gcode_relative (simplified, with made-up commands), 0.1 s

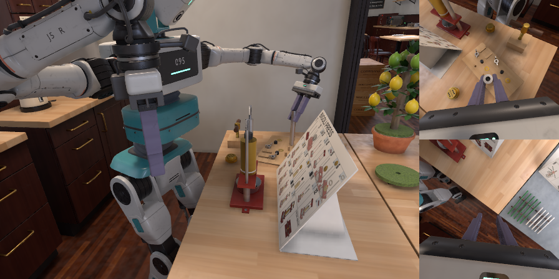R 400 -395 349, 0 0 -100, 77 -64 0, 42. L 393 474 147, -24 -44 -87, -87 49 0, 21. Base. Camera 720 -680 571, -52 75 -41, 83 55 -6

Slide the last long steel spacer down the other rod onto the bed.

T2 G91 G1 X0.0 Y-0.7 Z8.2 A0.0 B0.0 C0.0 S0.3
